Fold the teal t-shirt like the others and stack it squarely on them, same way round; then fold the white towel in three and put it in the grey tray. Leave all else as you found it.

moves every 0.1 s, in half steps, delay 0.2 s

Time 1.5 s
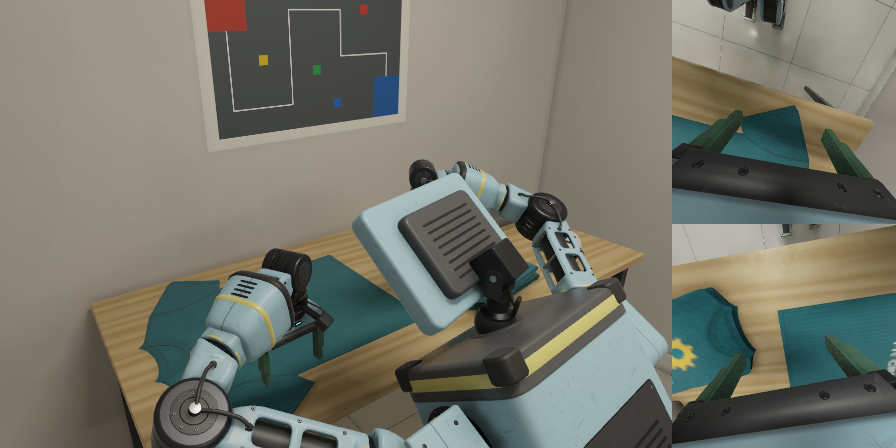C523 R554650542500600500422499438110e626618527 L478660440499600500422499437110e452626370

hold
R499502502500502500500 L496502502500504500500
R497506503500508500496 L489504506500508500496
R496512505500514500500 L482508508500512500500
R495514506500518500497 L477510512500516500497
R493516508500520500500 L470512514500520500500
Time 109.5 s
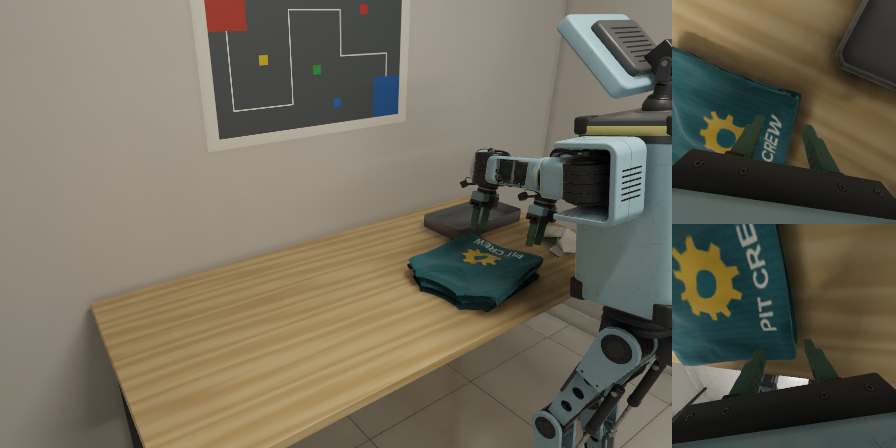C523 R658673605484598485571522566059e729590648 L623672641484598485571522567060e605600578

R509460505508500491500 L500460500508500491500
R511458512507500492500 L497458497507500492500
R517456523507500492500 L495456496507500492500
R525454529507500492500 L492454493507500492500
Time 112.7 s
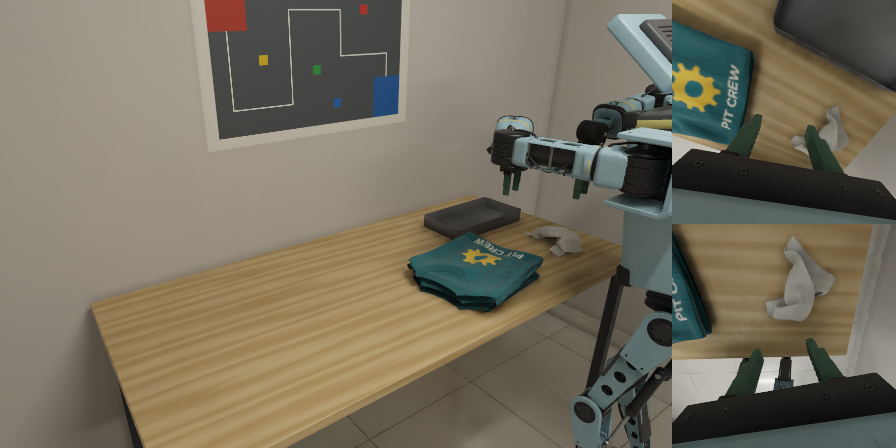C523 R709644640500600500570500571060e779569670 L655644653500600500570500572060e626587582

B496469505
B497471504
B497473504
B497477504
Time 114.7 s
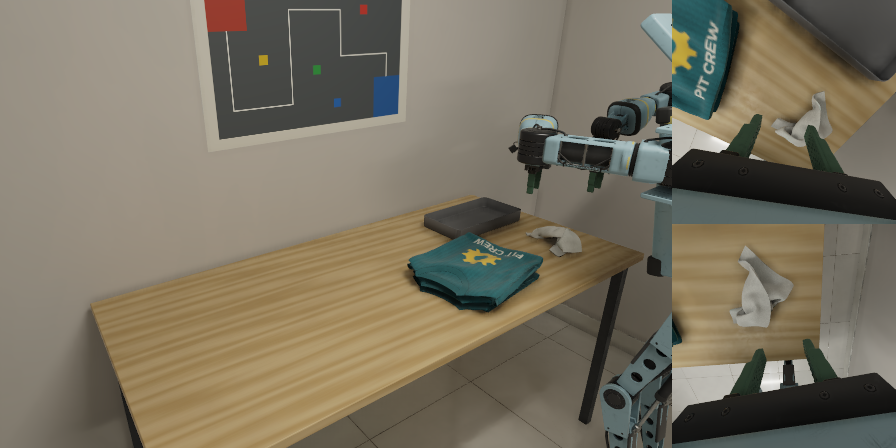C523 R724646658500600500576500564052e794572683 L670643650499600501557500582060e636587578

R463522540500524500496 L462496428500472500500e462490431
R465526538502526501500 L464496435500474500500
R467530535502526501497 L464498440498474499500
R467528532502524501500 L463496447498472499500
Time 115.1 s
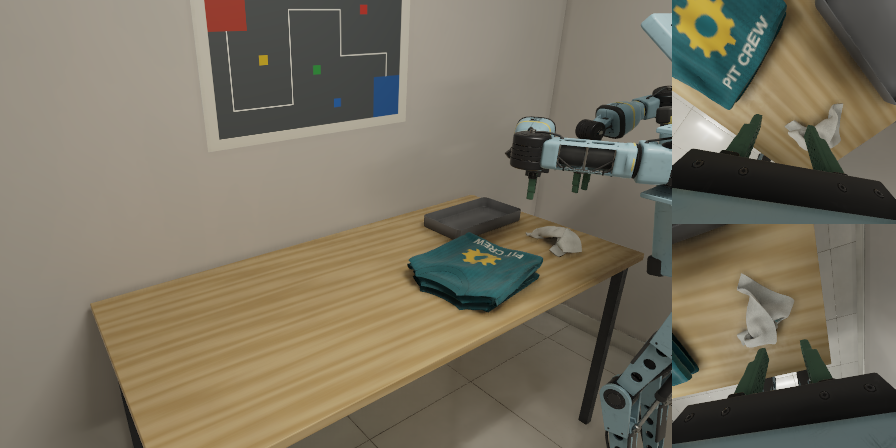C523 R716650667500600500587500549045e788576683 L662642634500600501538499593060e628586562

R468530528500524500500 L462498452497474500500
R469534526500524500500 L464500456497478500500
R468538522500526500500 L467500461500480500500
R465544520502526501500 L467500464500482500500
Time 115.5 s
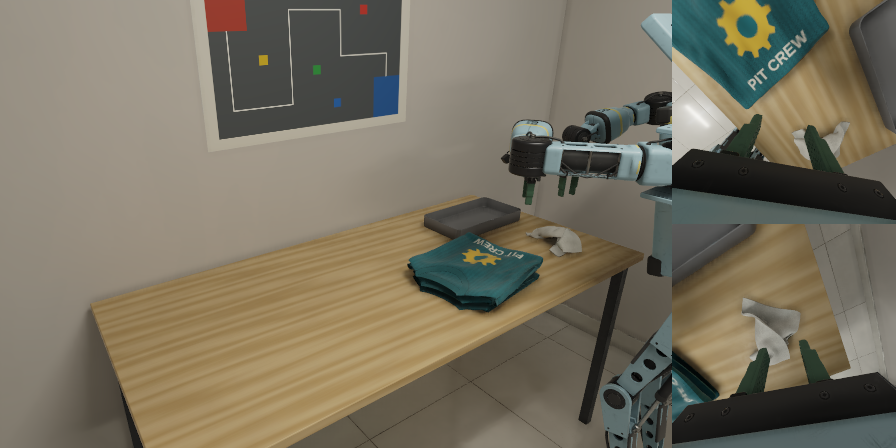C523 R709657674500600500595500531042e782581681 L654642622500600500519500598060e624586549

R464550517502526501500 L467500464500482500500
R464556514500526500500 L469500468500482500500e494494461
R462558510500524500500 L471500472500482500500
R465558507502522501500 L476500476498484499500
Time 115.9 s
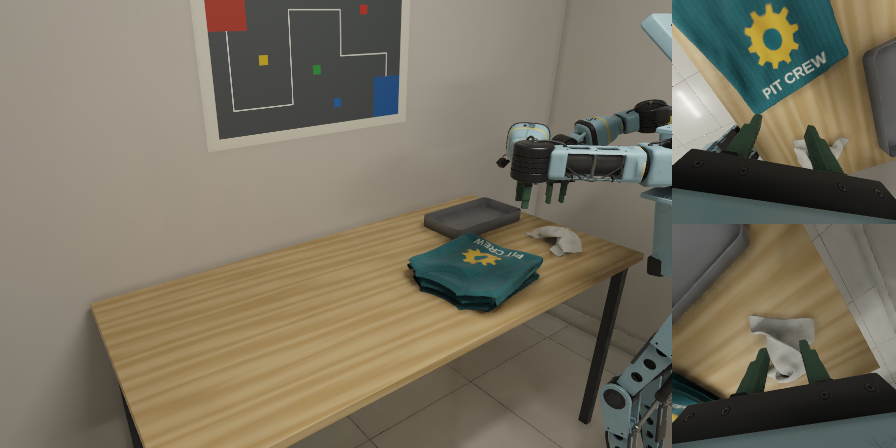C523 R701668678500600500599500511042e773589678 L647642614500600501504499600060e622586539

R470552504502520501500 L480500480497486500500
R477542502502516501500 L483500486499488502500
R483532501500512500500 L488500490500492500500
R490516502500508500500 L494500495500496500500
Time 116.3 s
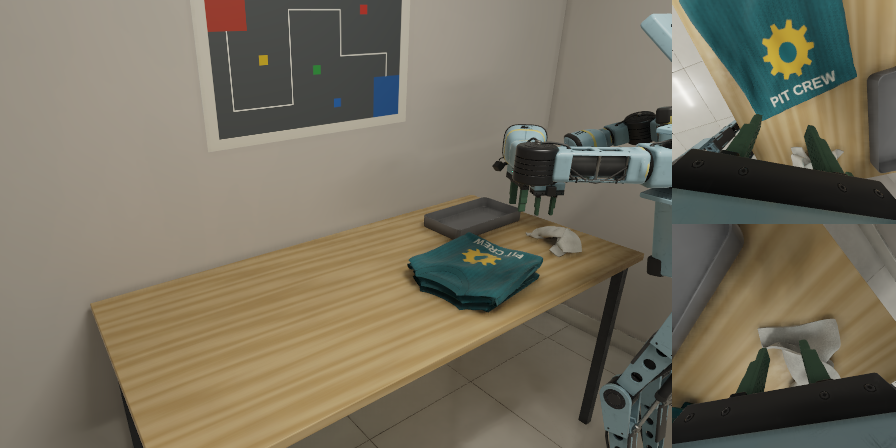C523 R694681679500600500600500494042e765597673 L641642609500600500491500600060e621586534

R497504500
hold
hold
R500508500
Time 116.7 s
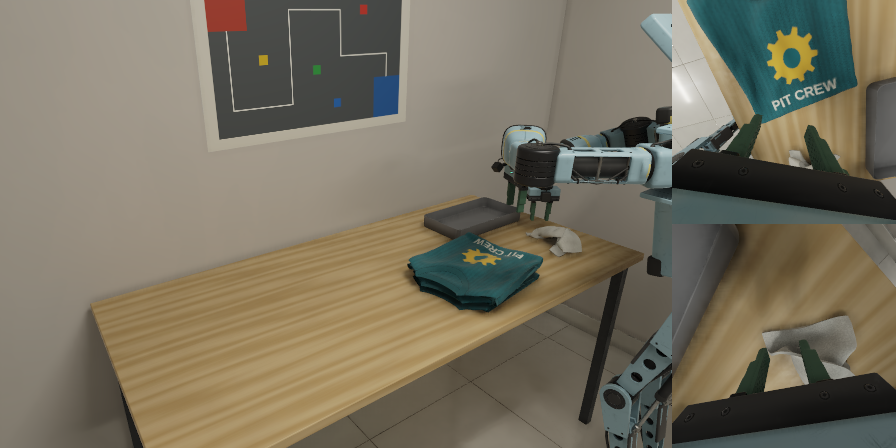C523 R693683679500600500599500490042e764599672 L640642608500600500489500599060e621586533

R498516499
R498524499
R500528497
R501530498
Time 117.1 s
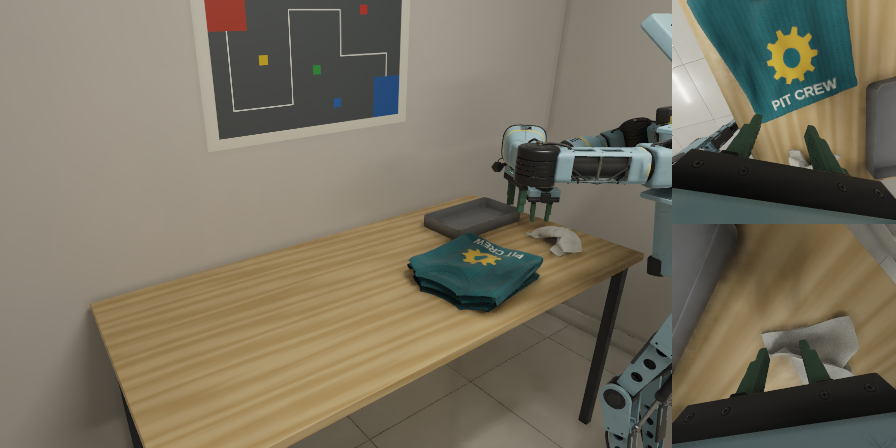C523 R692686679500600500600500490042e763601671 L640642608500600500489500599060e621586533

R500528500
R498528499502498501500
R500528497
R500524497
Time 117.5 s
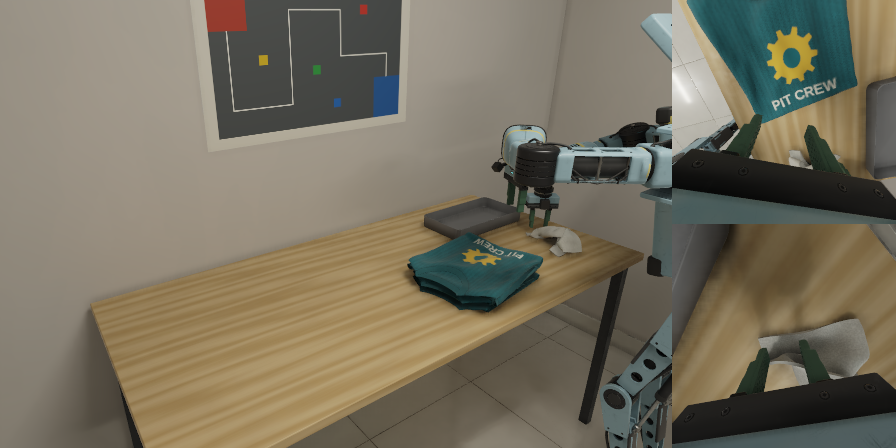C523 R693692679500600500600500490042e762605669 L640642608500600500489500599060e621586533

R500520500
R500510500
hold
hold
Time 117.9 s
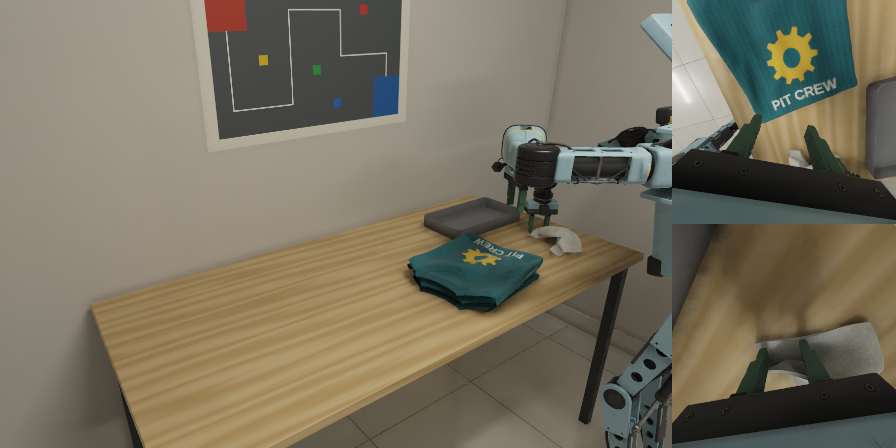C523 R693697679500600500600500491042e761608668 L640642608500600500489500599060e621586533

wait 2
R500504500
R500506500
R500506500
R500506500
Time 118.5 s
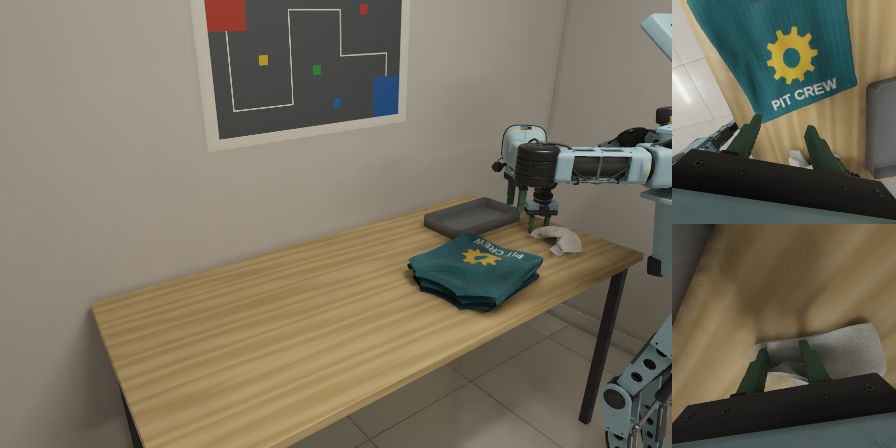C523 R693697679500600501600500491042e761608668 L640642608500600500489500599060e621586533

R500506500
R500506500
R498506499
R500506500
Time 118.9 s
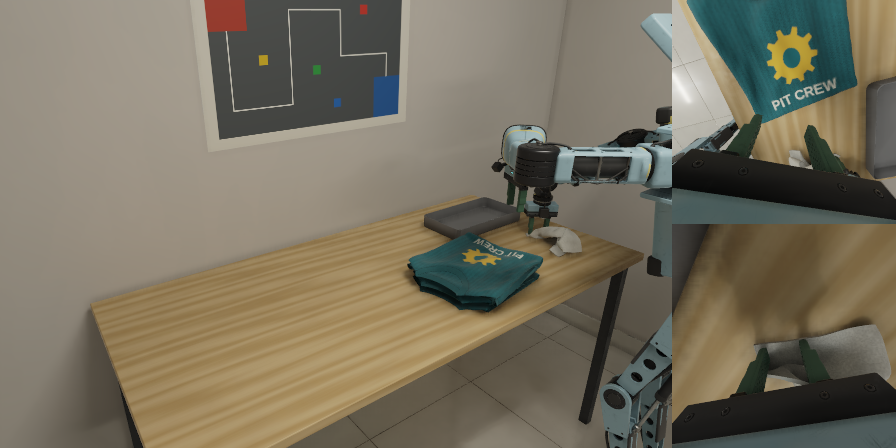C523 R693698679500600501600500491042e761609667 L640642608500600500489500599060e621586533

R500506500
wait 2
R500504500500500500495
hold
R500506500
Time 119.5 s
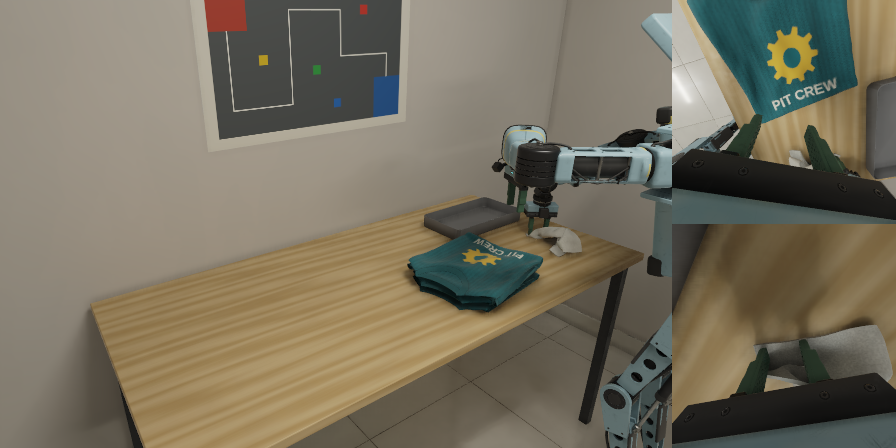C523 R693699679500600501600500491037e761609667 L640642608500600500489500599060e621586533

hold
R500504500500500500496
hold
R500506500500500500496
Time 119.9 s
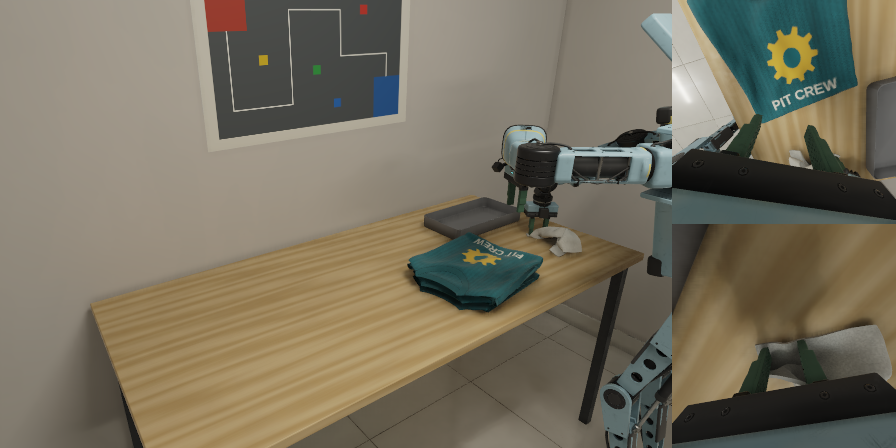C523 R692699679500600501600500491033e761609667 L640642608500600500489500599060e621586533

hold
R500504500500500500495
hold
R500506500500500500496
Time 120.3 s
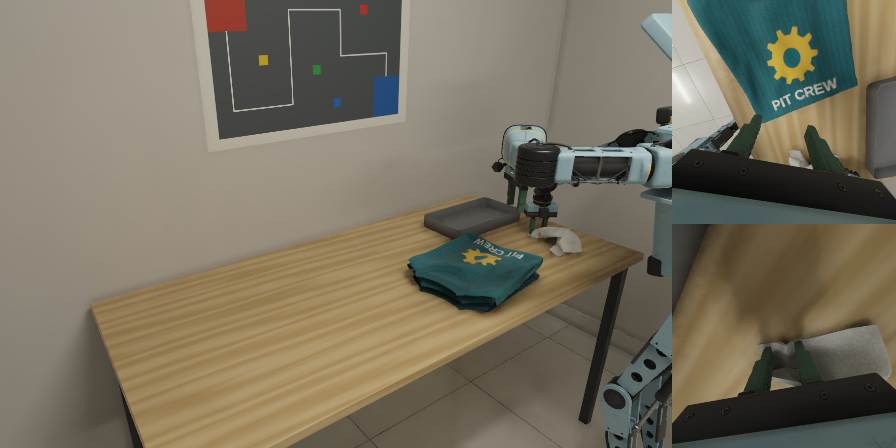C523 R692699679500600501600500491025e761609667 L640642608500600500489500599060e621586533

hold
R501504498500500500496
hold
R500506500498500499496
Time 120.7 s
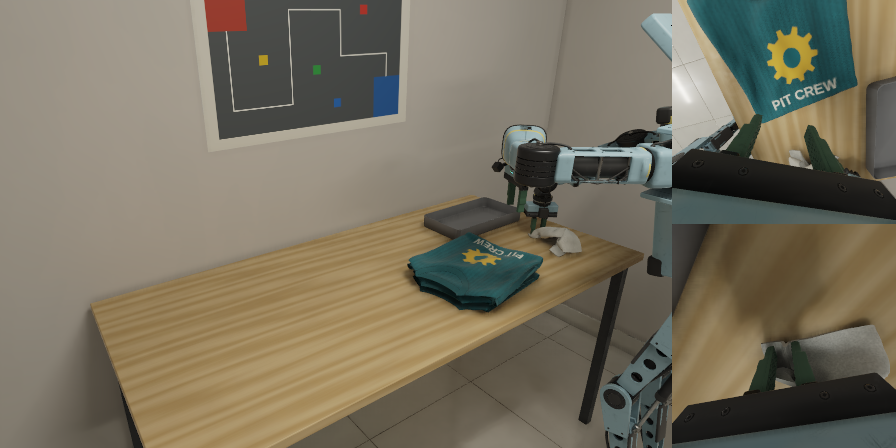C523 R692699679499600501600501491017e761609667 L640642608500600500489500599060e621586533

hold
R503506500500500500493
hold
R500506500
